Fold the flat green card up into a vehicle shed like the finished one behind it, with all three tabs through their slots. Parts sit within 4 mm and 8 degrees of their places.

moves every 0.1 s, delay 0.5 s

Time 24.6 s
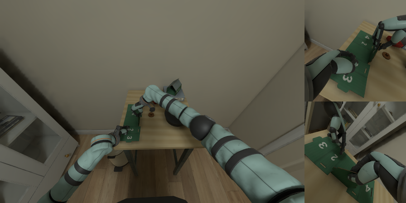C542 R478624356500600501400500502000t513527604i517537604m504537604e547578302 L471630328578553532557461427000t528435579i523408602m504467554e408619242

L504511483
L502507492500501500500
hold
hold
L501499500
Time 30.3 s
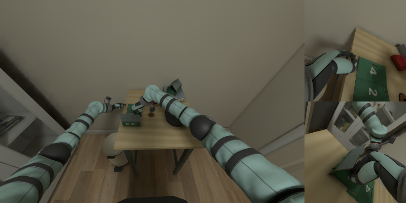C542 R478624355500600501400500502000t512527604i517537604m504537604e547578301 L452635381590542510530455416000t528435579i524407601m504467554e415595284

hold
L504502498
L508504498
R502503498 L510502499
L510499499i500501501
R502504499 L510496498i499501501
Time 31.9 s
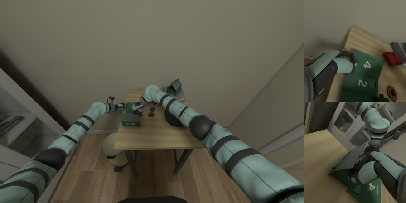C542 R478624356500600500400500502000t512527604i517537604m504537604e547578301 L459629375590543509530455416000t528435579i524407602m504467554e409597279

L501500488i499502501
L501499491500501500500
L501499493
L501499495i499503501
hold
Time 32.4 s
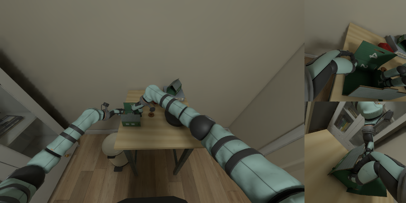C542 R478624356500600501400500502000t512528604i517537604m504537604e547578301 L458627358591542503524455414000t528435579i525407601m504467554e398601267

Li499504502
Li499504502
L500499500i499505502
L494499500
L487500500
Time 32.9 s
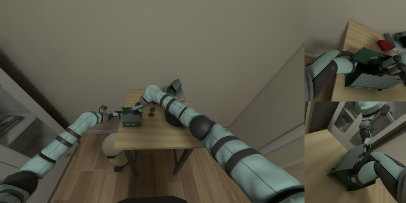C542 R478624356500600501400500502000t512527604i517537603m504537604e547578301 L458627354591542502523455414000t528435579i525406601m504467554e396601263

L485502499503504503500i499503501
L486505496506509505500
L490508493508512507500i500499500
L494511491509513508500i500497499
L500512490509513508500
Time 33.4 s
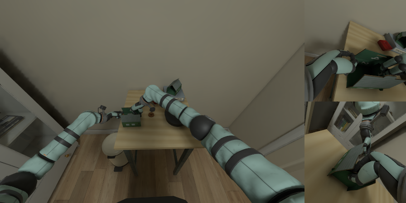C542 R478624356500600500400500502000t512528604i517537603m504538605e547578301 L456627354591542501522455414000t528435579i524409602m504467554e395601263

L505513491509513507500
L510511493507510506500
L513508496504506504500
L511507498
L506506499
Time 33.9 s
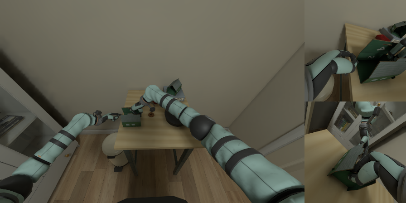C542 R478624356500600501400500502000t512527604i517536603m504538605e547578302 L450632350585553491509469405000t528435579i524409603m504467554e394601261

L502503500
L501501500
Li499500500
hold
Rt502511497i499494497m500497499
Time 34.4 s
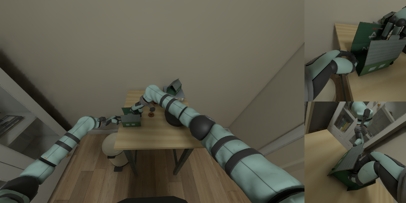C542 R478624356500600501400500502000t512528604i517537603m504538605e547578302 L454638347579560485499478402000t528435579i524408602m504467554e396604261

R502503499t501504499i500498499m500499499
R502502499t500499500i501500500m500501500 Li498499500
R501501499t500499500i501501501m500501500
Rt500498500i500502500m500502500
R501498498t500498500i500502500m500502500 Li497499499
R502494498t500495500i500508500m500508500 Li497499499
R502485499500499502500t501490500i501521501m500514501
R502474500500499503500t501486500i501527499m500522501 Li496500500
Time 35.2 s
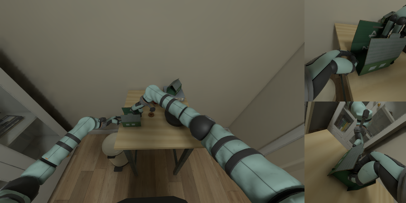C542 R478625356500600500400500502000t512527604i517538604m504539605e547578302 L454639348579560486499479402000t528435579i525408602m504467554e397604261

R503470500499505506500t500483500i501525500m499522500
R505471500498512510500t500482501i500520501m499521500 Li496501501
R505479500497518511500t500483500i500517501m499519500
R504487499496521510500t500488499i500512500m500514499
R503492499496521510500t500495500m500508500
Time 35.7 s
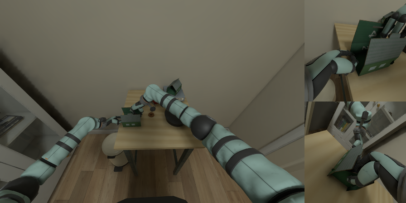C542 R478622355499600500400499501013t512520604i517545605m504547605e549577301 L454639347579560486499479402000t528435579i525407601m504467554e397604260

R503495500495521510500t500499500m500503500
R502497500494521511500t500503500i500501500
R502498500493521511500
R502498500492521510500
R502499500491521510500
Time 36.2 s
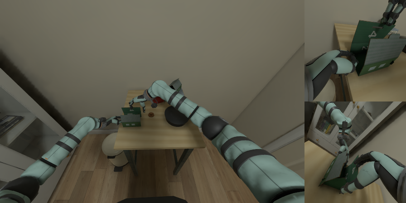C542 R479610356483599499405484526071t513495605i518579605m504579605e560580301 L454639347579560486499479402000t528435579i525407602m504467554e397604260

R502499500491520510500 Li496501500
R502499500490519510500
R501500499489519510500
R500501499488519509500 Li496502501
R499502499487518509500
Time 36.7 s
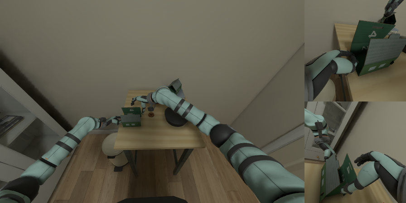C542 R480608356464593498428473564072t513497604i518582605m504582605e569587297 L454639347579560486499479402000t528435579i525407602m504467554e397604260

R498503500486518510500
R496505499486517510500
R495507499487516510500
R490510499490512508500
R486513498494508505500
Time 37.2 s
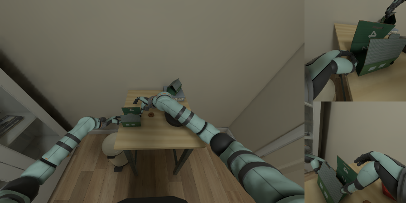C542 R480608356446584497462478590072t513497604i518582605m504582605e569595292 L454639347579560486499479402000t528435579i524407602m504467554e397604260

R485514498e490500500
R486513498e496494506
R493507499500500500500e498495505
hold
hold
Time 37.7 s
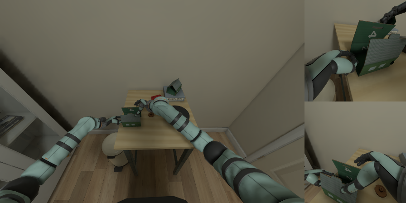C542 R476612357430572497493498600072t513497604i518582605m504582605e562602287 L454639348579560486499479402000t528435579i524407602m504467554e397604260

hold
Li496502501
hold
hold
hold
R501499500t500506500i500494500m500495500
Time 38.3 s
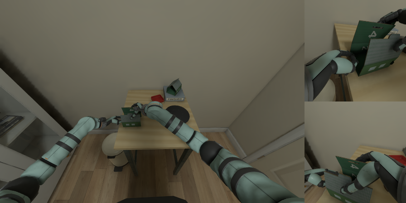C542 R470618356429571497496500600072t513497604i518582605m504582605e559601288 L454639348579560486499479402000t528435579i524408602m504467554e397604260

Rt500512500i500488500m500489500
R501499501t500512500i500488500m500488500
Rt500504500i500494500
Rt500504500i500500501m500502499
R501499500t500510500i500497500m500502499
R501499501t501514500i500494500m500499500 Li495502500
Rt501512499
R500498501t501515497i500488498m500491499
Rt500513497i500488498m500490499
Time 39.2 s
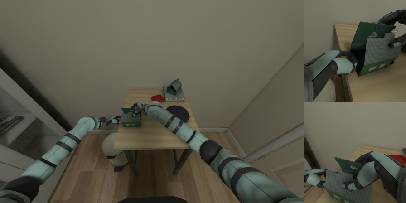C542 R471618357429571497496500600051t513507604i518570605m504571606e559601288 L454639348579560486499479402000t528435579i524408602m504467554e397604260

R501499500t499506499i500493499 Li496503501
Rt499497501i500499500 Li496504501
hold
Rt499497501m500498501 Li496503502
Rt499500500
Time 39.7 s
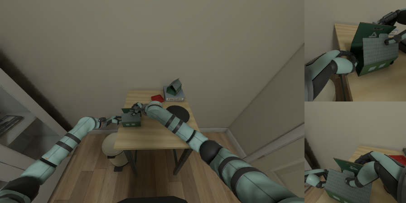C542 R470618357429570497496500600035t514519604i518564605m504569605e559600288 L454639348579560486499479402000t528435579i524407601m504467554e397604260

Rt499500500 Li496503502
Li496503501
Rt500499500 Li496502500
hold
hold
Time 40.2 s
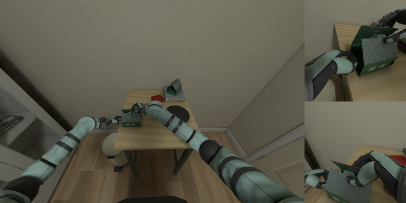C542 R471618358429571497496500600027t513521604i518558604m504562605e559600288 L454639348579560486499479402000t528435579i524408602m504467554e397604260

Li496502501
hold
Rt499501500
hold
hold
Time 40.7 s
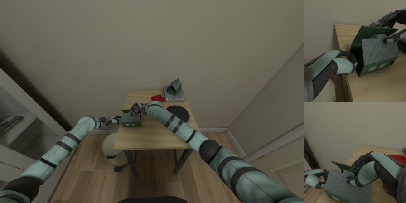C542 R471618358429571497496500600027t514520604i518558604m504562606e559600288 L454639348579560486499479402000t528435579i524408602m504467554e397604260

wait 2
R500500498
R500501497
R501502497
hold
R500501498
hold
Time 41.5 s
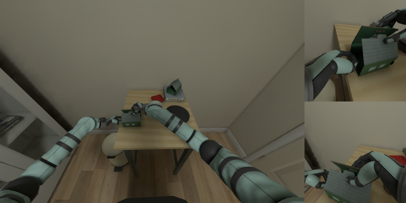C542 R471618358429571497496500600027t513520604i518558604m504562606e559600288 L454639348579560486499479402000t528435579i524408602m504467554e397604260

R500501499 Li497502500
R501502499
R501502498
R501502498
R500502498 Li496503501
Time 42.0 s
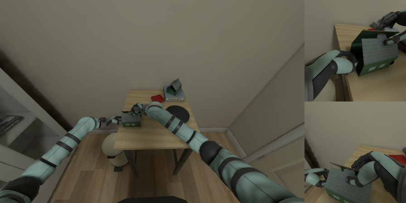C542 R471619357429571497496500600027t513521604i518558604m504562606e559601288 L454639348579560486499479402000t528435579i524408602m504467554e397604260

R500502497
Li496503502
R500502498
R500502498
R500502497 Li497502501
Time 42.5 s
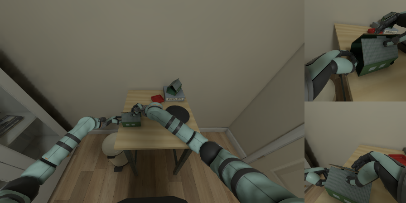C542 R471620357429571497496500600027t514521604i518558604m504562606e559602287 L454639348579560486499479402000t528435579i524408601m504467554e397604260

hold
Li497501500
hold
hold
R500500499m500498500
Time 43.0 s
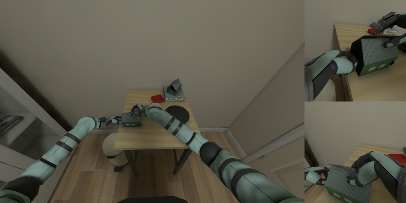C542 R471620356429570498496499600027t514521604i518558604m504563606e559602287 L454639348579560486499479402000t528435579i524408602m504467554e397604260

R500499500t500501500m500499500
R500498501t500499500i500501500m500501500
R501496500t500498500i500502500m500502500
R504493500t500497500i500503500m500504500 L501498498
R506490500t500494500i500505500m500505500 L500496498499499501500
R510485499t500488501i500511501m500509500 L498494498
R515479497t500484501i500516501m499513500 L495491497499499500500
